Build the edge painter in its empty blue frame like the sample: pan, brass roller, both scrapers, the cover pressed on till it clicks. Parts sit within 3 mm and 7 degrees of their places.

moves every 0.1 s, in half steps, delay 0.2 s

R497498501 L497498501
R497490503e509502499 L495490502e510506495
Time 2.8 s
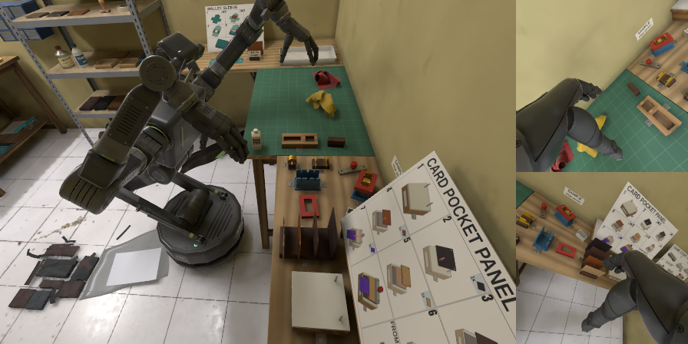C545 R473603377500600500595500469096t515488623i521606624m504606625r487607622l472604602e399603349 L531596490500600500405500531096t515512623i521394624m504394625r487393622l472396602e485589561

R492474504499500497500e520496499 L492472504499500497500e521506489
R492454505e523484500 L492454505e524498481
R492442504e526472503 L492440504e523490472
R495436502e527464508 L495438502e519482466
R499444502e518462509 L499446502e513478471
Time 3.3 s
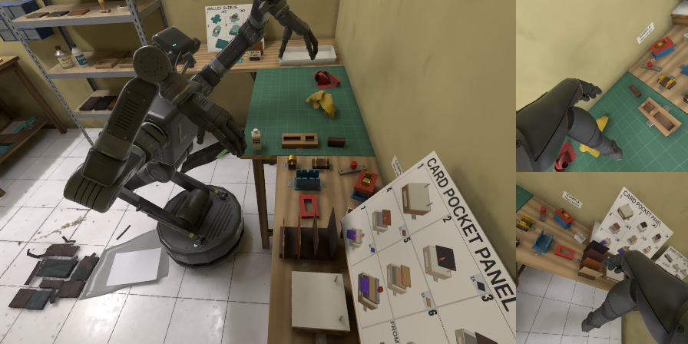C545 R472595377501600499595499469096t515488623i521606624m504606625r487607622l472604602e403600349 L530588490501600499405501531096t515512623i521394624m504394625r487393622l472396602e489589557

R502454501e512464509 L502456501e507478475
R502464501e509470505 L504464501e506482479
R504466501e509472505 L504468500e508486477
R504474500499500502500e503474503 L504476500e510492480
R504488500e508490503 L503492499501500503500e512506479
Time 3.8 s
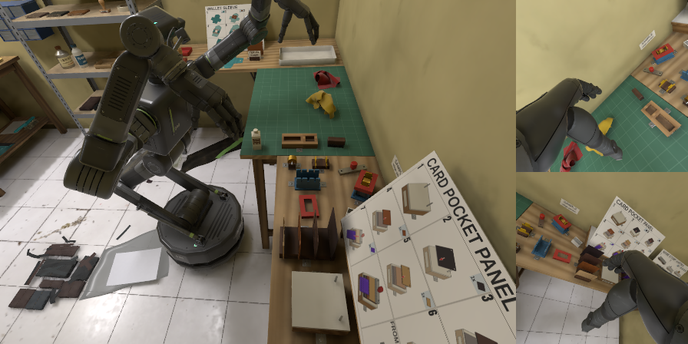C545 R472584377501600500595499469096t515488623i521606624m504606625r487607622l472604602e406592351 L531577490501600500405501531096t515512623i521394624m504394625r487393622l472396602e491584551

R502500501 L502502501e511514481
Le506510489
hold
hold
hold
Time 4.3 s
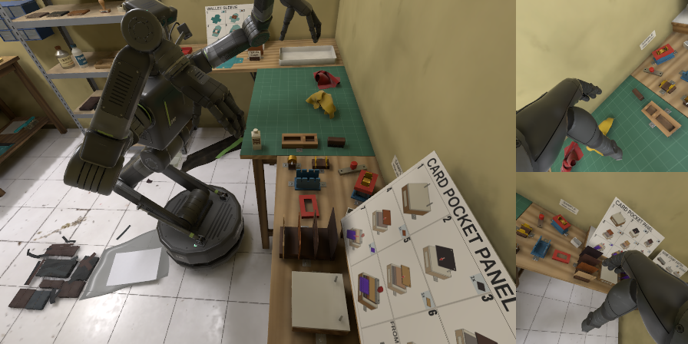C545 R474583377500600499595500469096t515488623i521606624m504606625r487607622l472604602e407591351 L532577489499600500405499531096t515512623i521394624m504394625r487393622l472396602e493585548

B501497496
B505489485
R499500497502500501500 B509478469
R500502489 B513467454
B517457441
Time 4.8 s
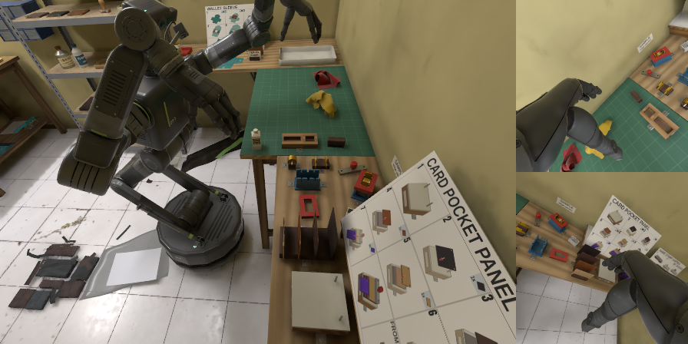C545 R469582370500600499594500465096t515488623i521606624m504606625r487607622l472604602e402591346 L532576481499600499406500535096t515512623i521394624m504394625r487393622l472396602e496585539

B519451432
B519448429
B519448429
B518453435
B515460443
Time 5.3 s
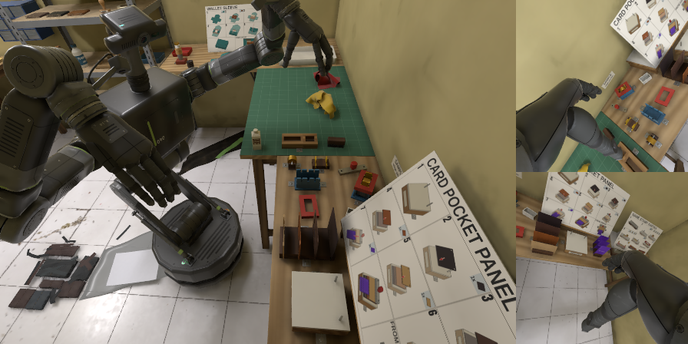C545 R439583325500600500583501444096t515488623i521606624m504606625r487607622l472604602e368591320 L526577417499600500417499556096t515512623i521394624m504394625r487393622l472396602e506585485

B512468455
B508480472
B504491488
hold
hold
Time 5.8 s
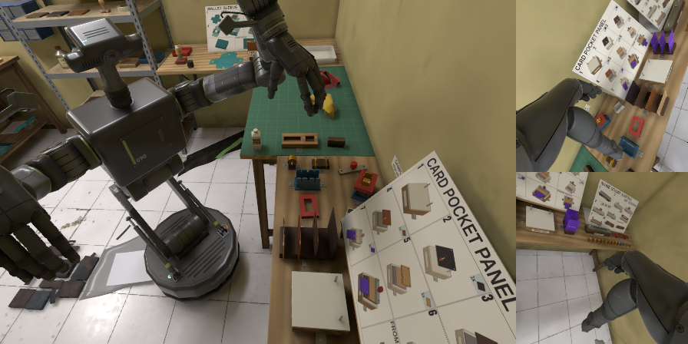C545 R416583304500600501574500433096t515488623i521606624m504606625r487607622l472604602e346590309 L515576383500600501426499567096t515512623i521394624m504394625r487393622l472396602e506585453

hold
hold
hold
hold
hold
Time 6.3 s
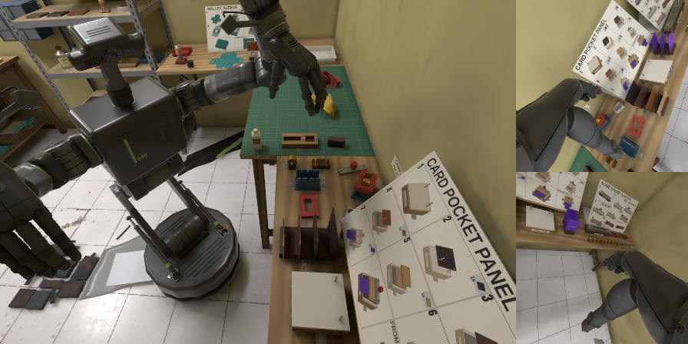C545 R417583305500600500574500433096t515488623i521606624m504606625r487607622l472604602e346591309 L516576384499600500426499567096t515512623i521394624m504394625r487393622l472396602e505585453

R500496506
hold
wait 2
Li499500500m500507500r500502500
Li497500500m500533494r500520501l501508504
Li495500500m501555473r501551487l503537506
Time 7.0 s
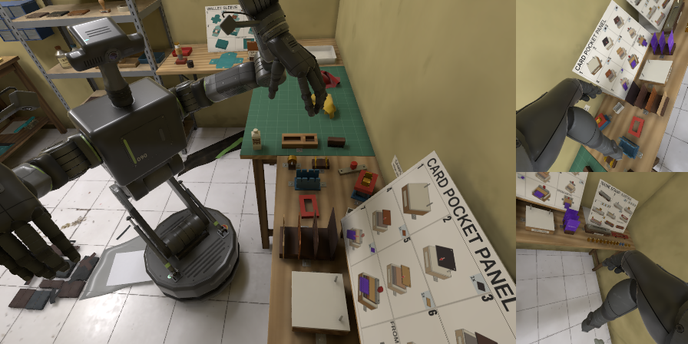C545 R417583305500600500574500433096t515488623i521606624m504606625r487607622l472604602e346591309 L516576384500600500426499567096t515512623i521394624m504394625r487393622l472396602e505585453

Li495500500m502551457r502562458l507561486
Lm502528461r502542447l506553460
Lr502515462l505527456
Lm500503492l501504474
Lm500500494l500500491
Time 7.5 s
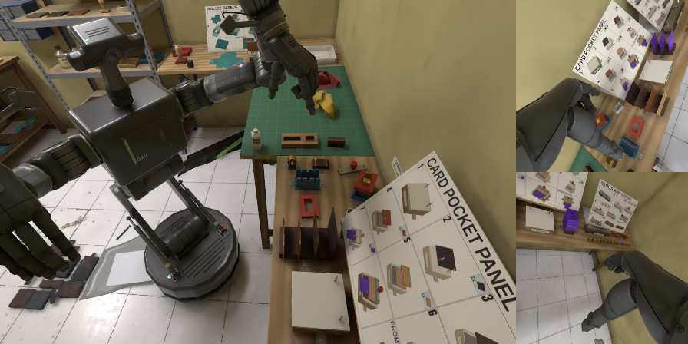C545 R417583305500600500574500433096t515488623i521606624m504606625r487607622l472604602e346591309 L516576384499600500426499567072t515512623i515395624m506456582r489460576l479461579e505585453

Lr500500498
Lr500500498l500500498
L501502503t500497501i500508502r500500497l500499497
L510520502500504500500t500492502i500514502e506508517
L523544500500506500500t500489501i500514501l500500498e511512538
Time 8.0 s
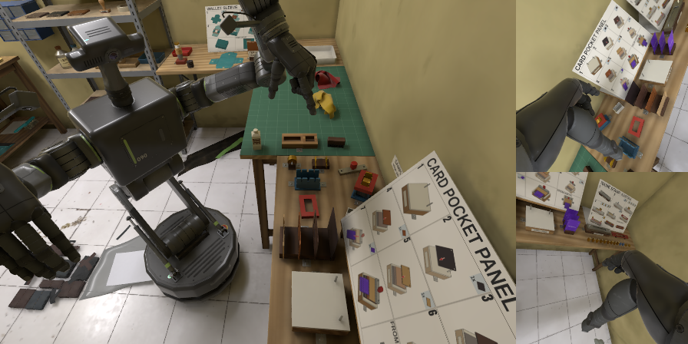C545 R417583305500600500574500433096t515488623i521606624m504606625r487607622l472604602e346591309 L516576384499600500426499567072t515512623i515395624m506456574r490460568l479461562e505585453

L540572500500510500500t500488501i500505500e519530547
L552592498498514499500t500491500i500503500e521550546
L556606497498516499500t500490501i501512500m500500499r500499499l500500499
L557608496498516499500t500501500i500502500m500501500r500499500l501500500
L557608496500516500500t500497500i500503500
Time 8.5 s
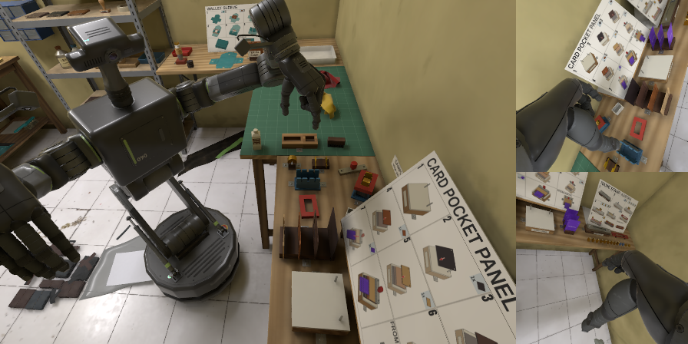C545 R417583305500600500574500433096t515488623i521606624m504606625r487607622l472604602e346591309 L525592383500600501432500573049t515497625i515410626m506456574r490460566l479461560e510594463

L559610496500516500500t500501499i500494500m500500501
L557608496498514499500i500497500
L559608496498514499500
L557606496498514499500
L556608497500516500500
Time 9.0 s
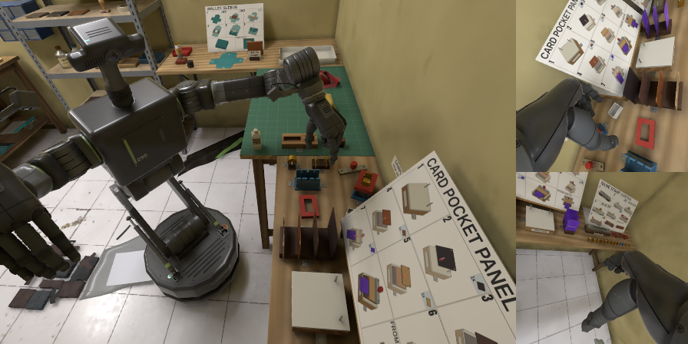C545 R417583305500600500574500433096t515488623i521606624m504606625r487607622l472604602e346591309 L539620381500600500442500581046t515495625i515411626m506457575r490459566l479461560e512611469

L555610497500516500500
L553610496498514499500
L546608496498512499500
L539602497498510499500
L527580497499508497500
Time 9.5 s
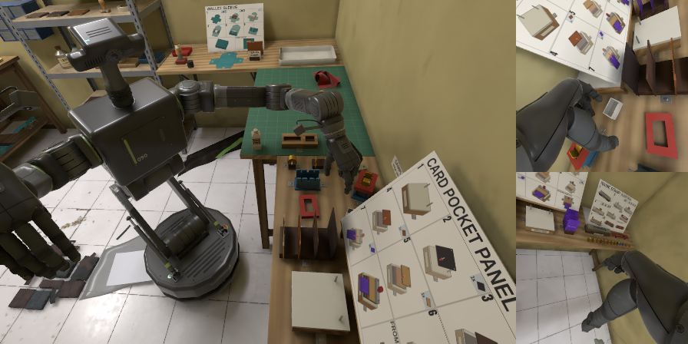C545 R417583305500600500574500433096t515488623i521606624m504606625r487607622l472604602e346591309 L553647380500600500453500588047t515495624i515411626m506456575r490459566l479461560e512623469

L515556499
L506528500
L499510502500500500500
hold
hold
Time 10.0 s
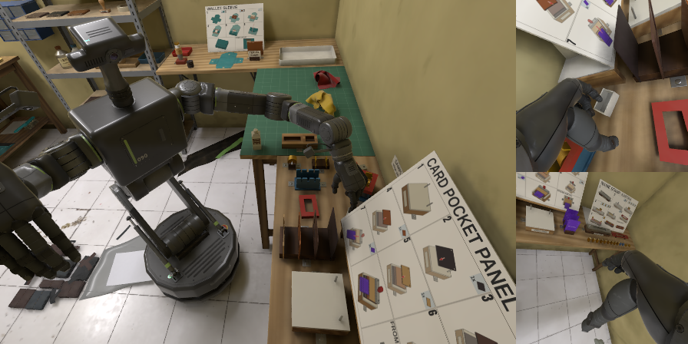C545 R417583305500600500574500433096t515488623i521606624m504606625r487607622l472604602e346591309 L559663380500600500457500590047t515495624i515411626m506456575r490459566l479461560e511629468

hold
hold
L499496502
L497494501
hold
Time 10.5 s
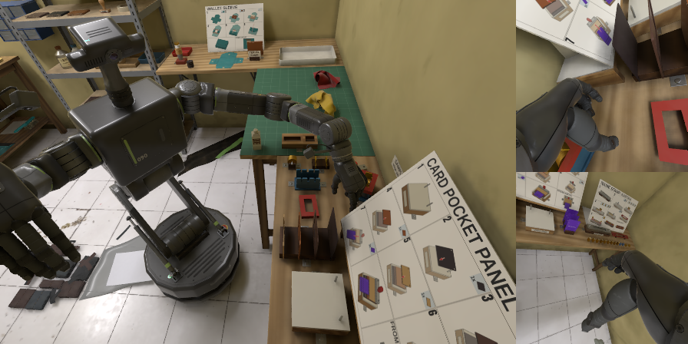C545 R417583305500600500574500433096t515488623i521606624m504606625r487607622l472604602e346591309 L559663380500600500457500590047t515495624i515411626m506456575r490459566l479461560e511629468

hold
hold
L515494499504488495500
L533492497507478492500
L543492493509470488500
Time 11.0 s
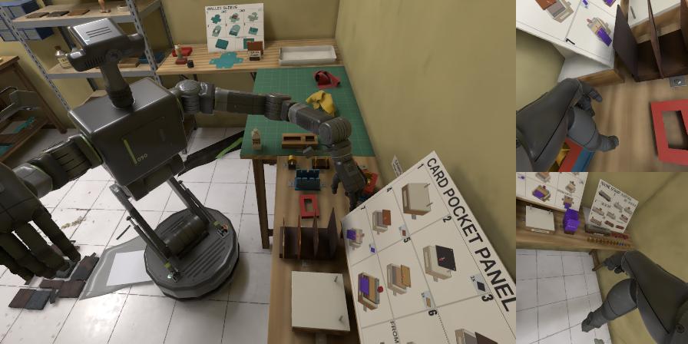C545 R417583305500600500574500433096t515488623i521606624m504606625r487607622l472604602e346591309 L559663380500600500456500590047t515495624i515411626m506456575r490459566l479461560e511629468

L545498493509468486500
L548498492510466485500e498480459
L547500494510466485500
L543500494509470486500
L534504495509474488500
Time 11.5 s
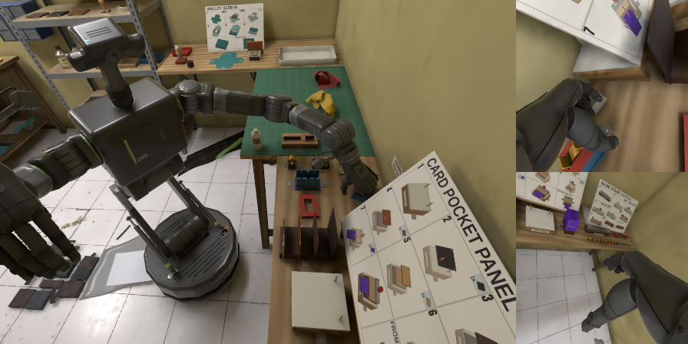C545 R417583305500600500574500433096t515488623i521606624m504606625r487607622l472604602e346591309 L570662378509599509435499576047t515495624i515411626m506456575r490459566l479461560e511624458

L520502499
L506500500501494496500
hold
hold
hold
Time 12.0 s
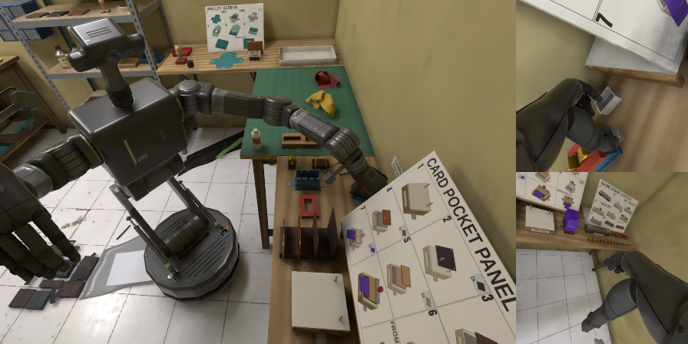C545 R417583305500600500574500433096t515488623i521606624m504606625r487607622l472604602e346591309 L576663377513598516424500565047t515495624i515411626m506456575r490459566l479461560e510623453

hold
hold
L499498502
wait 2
L500514500
L500528500
L499538502
L497532501
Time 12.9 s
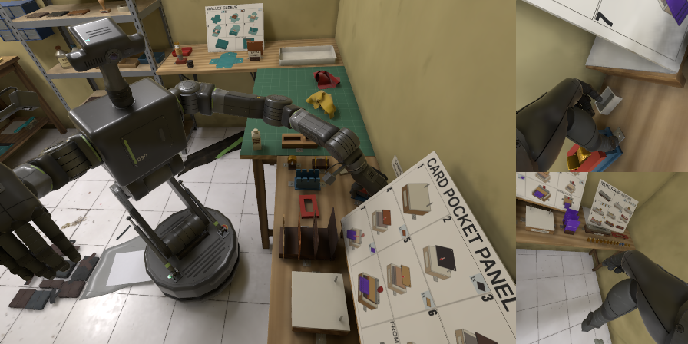C545 R417583305500600500574500433096t515488623i521606624m504606625r487607622l472604602e346591309 L576665377513598515424500565047t515495624i515411626m506456575r490459566l479461560e510625452

L486520503
L471506504
L463498508
L461496507
L463498508
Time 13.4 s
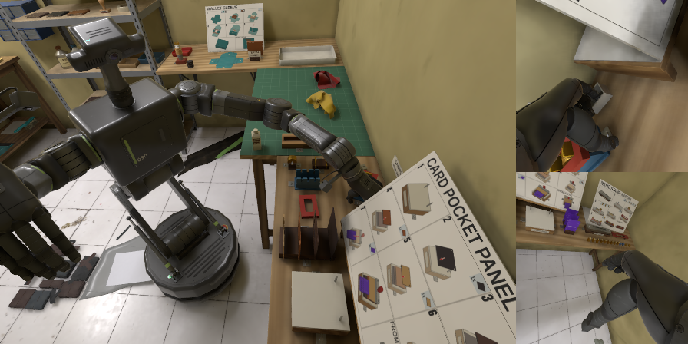C545 R417583305500600500574500433096t515488623i521606624m504606625r487607622l472604602e346591309 L573671378514598516424500565047t515495624i515411626m506456575r490459566l479461560e510628456

L464498506
L464498506
L462498505
L462498505
L464498506e501496513
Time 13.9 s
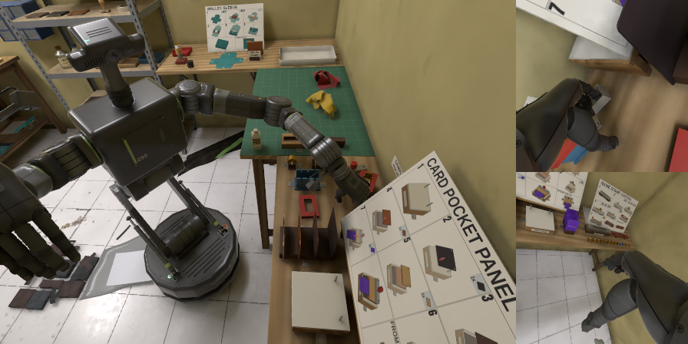C545 R417583305500600500574500433096t515488623i521606624m504606625r487607622l472604602e346591309 L564671379514598515424500565047t515495624i515411626m506456575r490459566l479461560e511629462

L464498506
L464498506
L464498506
L468496505
L482494504
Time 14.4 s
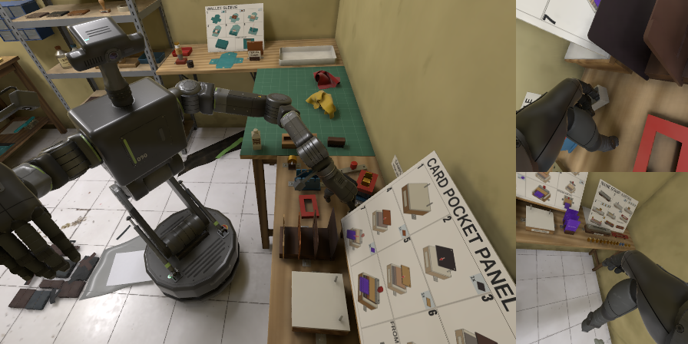C545 R417583305500600500574500433096t515488623i521606624m504606625r487607622l472604602e346591309 L555671380514598515424500565047t515495624i515411626m506456575r490459566l479461560e511629466

L495490502
L502474501
L500458500500502500500t500499500i500501500
L500456500500510500500t500494500i500505500m500500499
L503466499500520500500t500499500i500501500
